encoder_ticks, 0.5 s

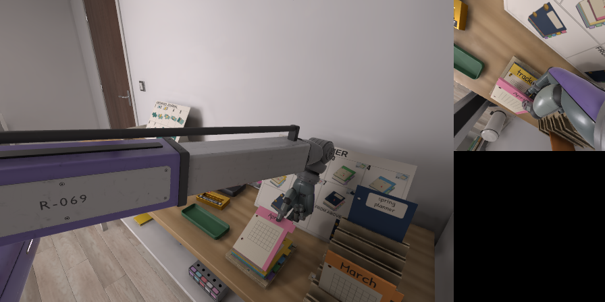R joints -3 83 304 -4 -111 -11, 691 33 106, -89 -21 -42, 40 11 -91, 0, tips 14 39 122, 23 54 121, 5 54 122, -8 29 64, -17 31 56. Torso joints 693. Base. Camera 321 -305 517, 46 80 -38, 87 -49 1
2009,2987,304,2001,790,1924,0,14,39,122,23,54,121,5,54,122,-8,29,64,-17,31,56,693,0,0,2048

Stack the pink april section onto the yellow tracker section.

2007,2968,318,2002,808,1928,0,16,55,115,22,49,119,5,49,119,-8,29,62,-17,31,57,693,0,0,2048
